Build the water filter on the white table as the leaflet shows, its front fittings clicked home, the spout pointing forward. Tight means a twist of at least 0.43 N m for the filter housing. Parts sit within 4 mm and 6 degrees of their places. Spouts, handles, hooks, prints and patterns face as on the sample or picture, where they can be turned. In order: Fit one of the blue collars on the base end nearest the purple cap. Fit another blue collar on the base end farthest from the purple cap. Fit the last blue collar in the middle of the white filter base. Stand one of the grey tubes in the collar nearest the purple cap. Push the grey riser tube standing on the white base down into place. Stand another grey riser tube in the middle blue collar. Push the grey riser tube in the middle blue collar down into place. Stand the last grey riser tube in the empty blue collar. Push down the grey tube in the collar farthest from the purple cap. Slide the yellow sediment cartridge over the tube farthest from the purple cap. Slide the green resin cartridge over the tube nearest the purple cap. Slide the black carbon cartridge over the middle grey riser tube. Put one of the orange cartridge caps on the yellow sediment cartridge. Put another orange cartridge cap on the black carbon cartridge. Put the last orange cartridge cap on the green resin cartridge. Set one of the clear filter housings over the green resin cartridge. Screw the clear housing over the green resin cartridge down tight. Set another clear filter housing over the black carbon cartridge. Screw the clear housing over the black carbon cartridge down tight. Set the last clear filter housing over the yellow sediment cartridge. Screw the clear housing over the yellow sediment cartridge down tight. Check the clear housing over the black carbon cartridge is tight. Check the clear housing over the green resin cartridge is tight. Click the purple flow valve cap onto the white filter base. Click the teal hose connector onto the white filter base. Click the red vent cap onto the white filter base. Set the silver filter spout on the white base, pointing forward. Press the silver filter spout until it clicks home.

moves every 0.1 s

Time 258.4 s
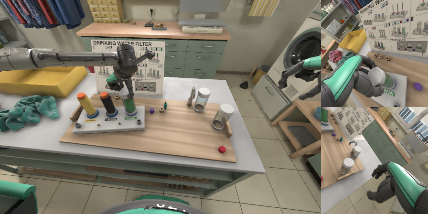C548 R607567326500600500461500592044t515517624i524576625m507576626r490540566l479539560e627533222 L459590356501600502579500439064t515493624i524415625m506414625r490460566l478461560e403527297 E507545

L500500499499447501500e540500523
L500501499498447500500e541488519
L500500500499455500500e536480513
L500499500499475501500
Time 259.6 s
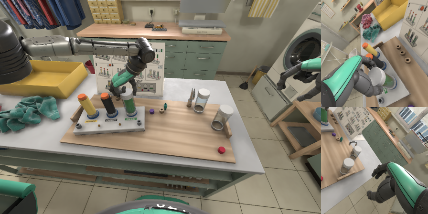C547 R607568326500600500461500592044t515517624i524576625m507576626r490540566l479539560e628533223 L459591355500600501600500505054t515490624i524421625m506421626r490460566l478461560e421524306 E507545

Lt500493500i499503500m500503499r500500499
Lt501482498i499506499m500505498r500500497l501499498
Lt502475497i499510499m500509498
Lt502477497r500500497l501499497
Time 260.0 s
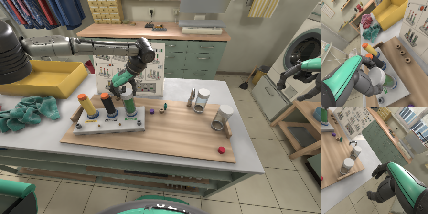C547 R607568326500600500461500592044t515517624i524576625m507576626r490540566l479539560e627533223 L459591355500600501600500505051t515487624i524421625m506421625r490460564l479460558e420524306 E507545

Lt502477496i499512498m500512497r500500497
Li499513498r500500497l500500498
Lr500500497l500500498
Lr500500497l500500498
hold
L500500500500507500500t503469493i498516497m499515496r500499498l500499498
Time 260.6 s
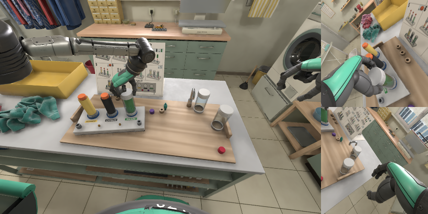C547 R607568326500600500461500592044t515517624i524576625m507576626r490540566l479539560e627533223 L459592355500600500600500504051t515487624i524422625m507422625r490460559l479460554e421524306 E507545

L500500500500525500500t504460489i498521496m499519495r500499498l500499498e487492493
L500500500501540500500t504460488m499520494l500499498
L500500500500546500500t503459488i498522495m500520494r500499498l500499498
L500500500500547500500e466494481
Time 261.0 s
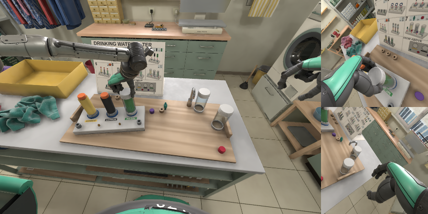C547 R607567326500600500461500592044t515517624i524576625m507576626r490540566l479539560e628533223 L459591356500600501585500448050t515486624i524422625m506422625r490459557l478459552e412520301 E507545

L500500499500547500500
L500500499500543500500r499498499e468499478
L501501499500532500500
L501501499500523500500
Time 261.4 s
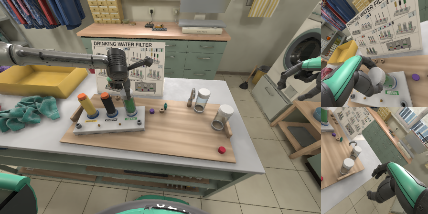C547 R607567326500600500461500592044t515517624i524576625m507576626r490540566l479539560e628533223 L459591356500600501544501410050t515486624i524422625m506422625r490457556l478458551e399520293 E507545

L501502499500520500500
L501502499500519499500
L500502498500519499500e488502488
L500503498500519500500
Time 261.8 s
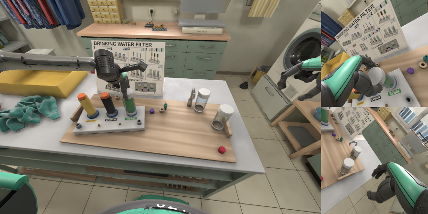C547 R607567326500600500461500592044t515517624i524576625m507576626r490540566l479539560e628533223 L459591356500600502516501401050t514486624i524422625m506422625r490457556l478458551e393521287 E507545

L501503498500519500500
L501502498499519500500
L501502498499519500500
L500502499500519500500
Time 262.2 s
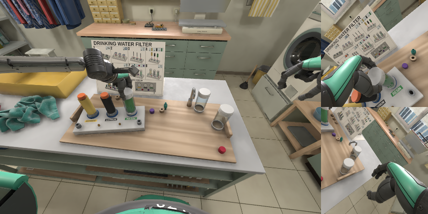C547 R607567326500600500461500592044t515517624i524576625m507576626r490540566l479539560e628533222 L459591356500600501487501401050t514486624i524422625m506421625r490457556l478458551e389522283 E507545

L500502498500519500500
L501502498499519500500
L501502499499519499500e495501494
L500502499499519499500
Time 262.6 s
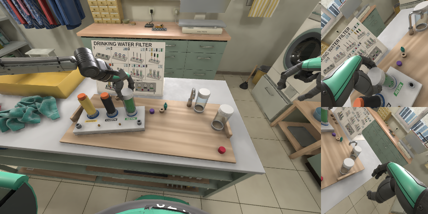C547 R607568326500600500461500592044t515517624i524576625m507576626r490540566l479539560e628533223 L459592356500600501459501409050t513486624i524422625m506421625r490457556l478458551e386524280 E507545

L500502499500519500500
L500502499500519500500
L500502499499519500500
L500502499499520500500
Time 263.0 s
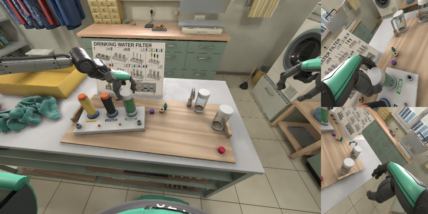C547 R607568326500600500461500592044t515517624i524576625m507576626r490540566l479539560e628533223 L459592356500600502434501425050t514486624i524422625m506422625r490457556l478458551e385525279 E507545

L500502499499520499500
L501502499499519499500
L501502499499519500500
L501502498499520500500
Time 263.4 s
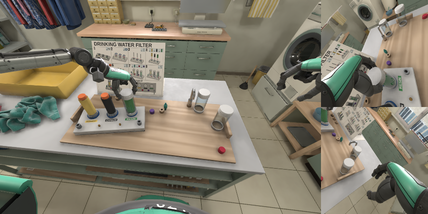C547 R607568326500600500461500592044t515517624i524576625m507576626r490540566l479539560e628533223 L459592356500600502416501446050t516486625i523422625m506422625r490457556l478458551e386527280 E507545

L501502498499520500500e505503508
L501502498499518500500
L500499499500496500500
Lt496459487
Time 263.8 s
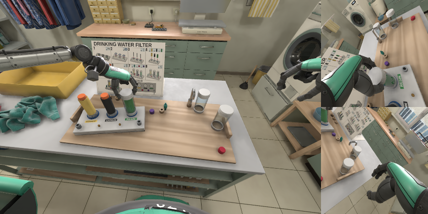C547 R607568326500600500461500592044t515517624i524576625m507576626r490540566l479539560e627533222 L459592356500600502412501453049t518486625i523422625m506423625r490457556l478458551e387527281 E507545

hold
hold
hold
L500500499500505500500
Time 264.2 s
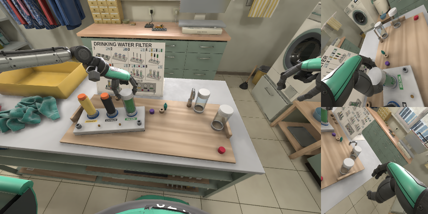C547 R607568326500600500461500592044t515517624i524576625m507576626r490540566l479539560e628533222 L459592356500600502412501453049t517486624i523422625m506423625r490457556l478458551e386527281 E507545

L500501499500509500500
L500501499500511500500
L500501499500511500500t497460488i499523495
Lt495460488
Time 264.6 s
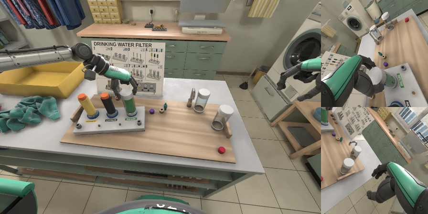C547 R607568326500600500461500592044t515517624i524576625m507576626r490540566l479539560e628533222 L459592356500600502406501465049t521486624i523421625m505423625r490457556l478458551e387528283 E507545

hold
Lt492460487i500523495
hold
Lt494469493i500518497m501514496
Lt497489499i499506500m500505499
Lt500501500i499499500m500499500
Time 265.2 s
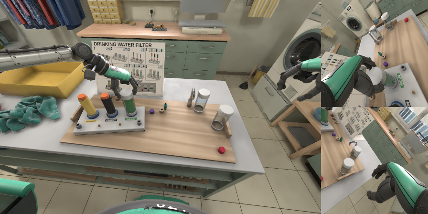C547 R607568326500600500461500592044t515517624i524576625m507576626r490540566l479539560e628533223 L459592356500600502406501465050t521487624i523421625m505423625r490457556l478458551e387529283 E507545

Lt500501500i499499500m500499500
Lt500501500i500498500m500498500
L500501499499502500500t499502500i500498500m500498500
Lt498506500i500495500m501494500r500501501l500501501
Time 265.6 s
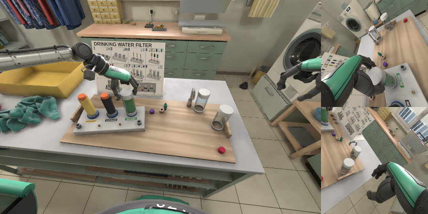C547 R607568326500600500461500592044t515517624i524576625m507576626r490540566l479539560e628533223 L459592356500600502406501466055t521489625i522418625m505420625r490457556l478458551e388529283 E507545

Lt496509500i501490500m501488500r500501502
Lt496506500i501492500m501490500r500502506l501502505
Lt496502500i501497500m501495500r500501504l501501503
L500497500i501501500m501500500r500503505l501501505
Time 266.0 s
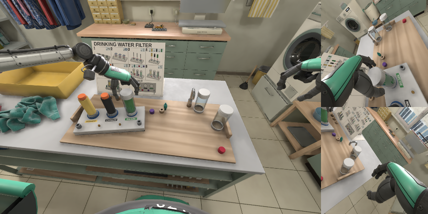C547 R607568326500600500461500592044t515517624i524576625m507576626r490540566l479539560e628533223 L459592356500600501406500467072t517496625i523410626m506410625r490459560l478460555e388529283 E507545

L500484500r500502504l500501504
L503471500t499499500i500501500m500501500
L518473501500496500500
L536482503500493500500r500499501l501500501
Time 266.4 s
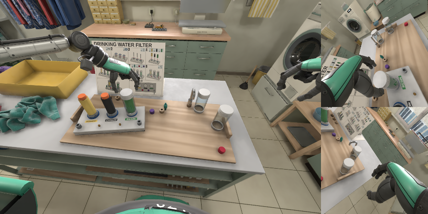C547 R607568326500600500461500592044t515517624i524576625m507576626r490540566l479539560e628533223 L462583356500600502406501465070t515496625i524411626m506411625r490461564l478461559e389526284 E507545

L549491505500491500500r500499501e523486522
L554497506500490500500r500499501e529484525
L554501506500490500500r500499501e532484524
L554502506500490500500e536487524
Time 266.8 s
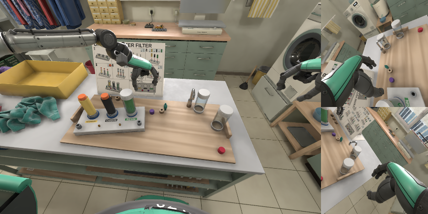C547 R607568326500600500461500592044t515517624i524576625m507576626r490540566l479539560e627533223 L484581359500600501412500452069t515495625i524411626m506411625r490460565l479461559e400520294 E507545

L554503506500490500500e541486523
L554503505500491500500e543486520
L553504505500491500500e547488518
L554504506500490500500
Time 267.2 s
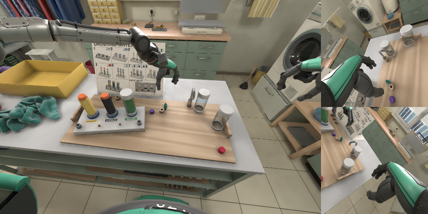C547 R607568326500600500461500592044t515517624i524576625m507576626r490540566l479539560e628533223 L508582361499600500420499440069t515495625i524411626m506411625r490460566l479461559e419515303 E507545

L554505507500490500500
L554506506500490500500
L553508506501490500500e555502506
L553509506501490499500e557504502
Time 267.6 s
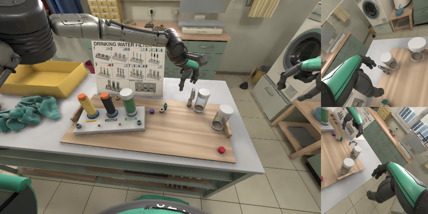C547 R607568326500600500461500592044t515517624i524576625m507576626r490540566l479539560e628533223 L531585364499600499429499429069t515495625i524411626m506411625r490460566l479461559e443515308 E507545

L550511506501491499500
L544513505500492500500
Re500500501 L532514504501493500500e534523498
L519515503501495500500e519524499
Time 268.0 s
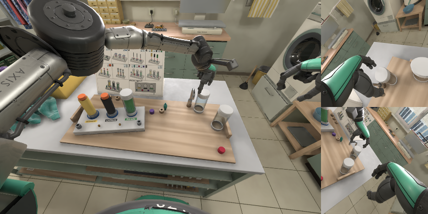C547 R607568326500600500461500592044t515517624i524576625m507576626r490540566l479539560e627533223 L550590366499600499438499421069t515495625i524411626m506411625r490460566l479461559e462522307 E507545

L508510502
L501503501500499499500
L499500500
hold
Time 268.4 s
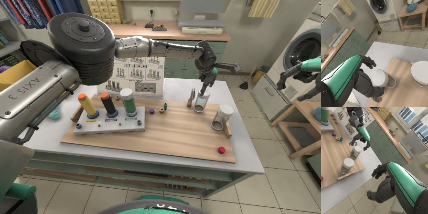C547 R607568326500600500461500592044t515517624i524576625m507576626r490540566l479539560e628533223 L552593366500600499440499420069t515495625i524411626m506411625r490460566l479461559e465526307 E507545

hold
hold
L500507502501499500500
L501515504502499500500e502516501
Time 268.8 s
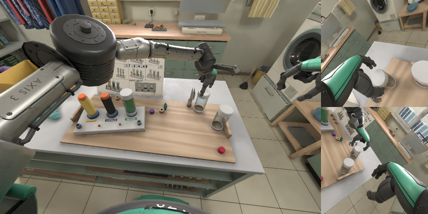C547 R607568326500600500461500592044t515517624i524576625m507576626r490540566l479539560e628533223 L552595367500600500441500419069t515495625i524411626m506411625r490460566l479461559e465526307 E507545

L501518502e500521502
L500517501e499518501
L500510501e499511500
hold
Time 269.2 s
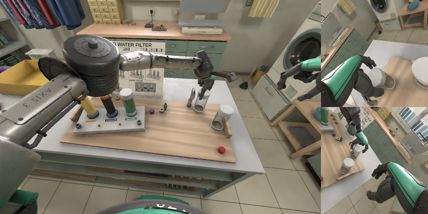C547 R607568326500600500461500592044t515517624i524576625m507576626r490540566l479539560e627533222 L553601367500600501441501419069t515495625i524411626m506411625r490460566l479461559e465533307 E507545

hold
Lt500498500i500502500m500503500
Lt500496500i500504500m500505500
Lt500496500i500504500m500505500
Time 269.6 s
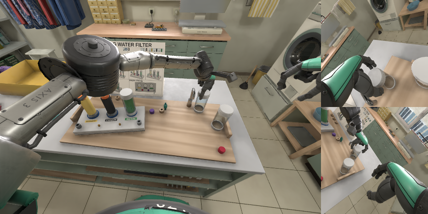C547 R607568326500600500461500592044t515517624i524576625m507576626r490540566l479539560e627533223 L553601367500600501441501419064t515493625i524414626m506414626r490460566l479461559e465533307 E507545

Lt500496500i500504500m500505500
Lt500496500i500505500m500505500
Lt500496500m500505500
Lt500496500i500505500m500505500
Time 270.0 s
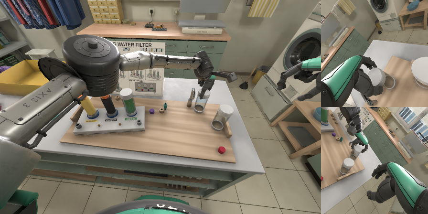C547 R607568326500600500461500592044t515517624i524576625m507576626r490540566l479539560e628533223 L553601367500600501441501419055t515489625i524419626m506420626r490460566l479461559e465533307 E507545

Lt500501500i500505500m500501500
Li500505500
Li500501500
Lt500490500i500502500m500505499r500500499
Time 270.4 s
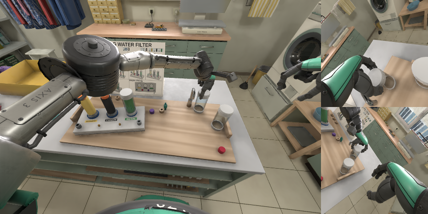C547 R607568326500600500461500592044t515517624i524576625m507576626r490540566l479539560e627533223 L553601367500600501441501419055t515491625i524422626m506420626r490460566l479461559e465533307 E507545

Lt501481498i499506499m500508498r500500497l500500498
L499498499t501476496i499510498m500511497l501500497
L500491500r500500497
L500482500t501477496i499512498m500513497r500500497l501499497e495500501
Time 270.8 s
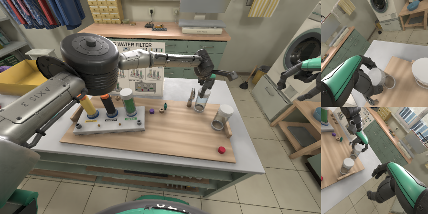C547 R607568326500600500461500592044t515517624i524576625m507576626r490540566l479539560e627533223 L553598367500600501441501419051t515487624i524422625m506421625r490460562l479461556e465533307 E507545

L500478500e493502501
L500480500r500500497l500500498e494501500
L500487500r500500497l500500498e497500500
hold
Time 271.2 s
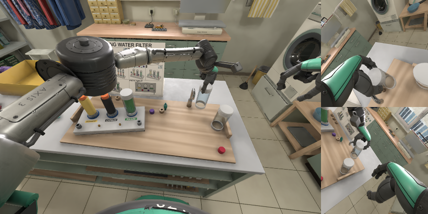C547 R607568326500600500461500592044t515517624i524576625m507576626r490540566l479539560e628533223 L552592368500600501441501419050t515487624i524423625m506421625r490460559l479461554e463533308 E507545

hold
Lr500499498l500499498
hold
hold
L500484500r499499499l500499499
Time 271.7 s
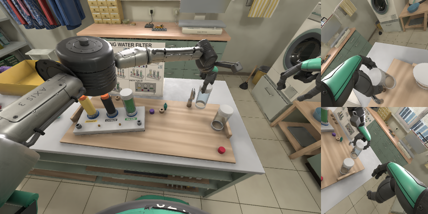C547 R607568326500600500461500592044t515517624i524576625m507576626r490540566l479539560e628533223 L552591367500600501441500419050t515487624i524423625m506421625r490459557l479459551e463533308 E507545

L500467500500499500500
L500455500
L499451499500498500500r500498499
L496448500e498474497
